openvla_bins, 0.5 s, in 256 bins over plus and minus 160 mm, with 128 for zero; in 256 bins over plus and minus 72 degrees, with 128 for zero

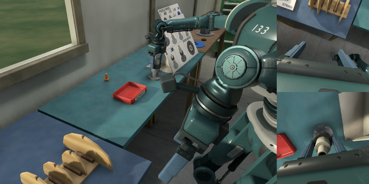R 96 -155 1163, -5 84 55, 62 -40 67, 58. L 71 123 415, -40 77 50, 37 -36 86, 110. Base. Camera 538, -1 -86 -51

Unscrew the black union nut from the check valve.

127 126 127 127 40 76 112 128 128 128 128 128 128 255 128 128 128
